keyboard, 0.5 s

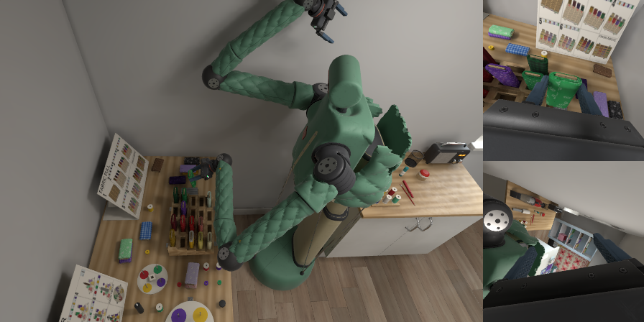R 462 497 1209, 84 52 16, 34 -74 58, 110. L -143 1253 946, -82 57 -6, -7 0 100, 55. Base. Camera 1462, 8 76 65, 99 -10 0

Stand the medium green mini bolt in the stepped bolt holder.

R> a1 s2 L> d15 f33 s64 j10 x10
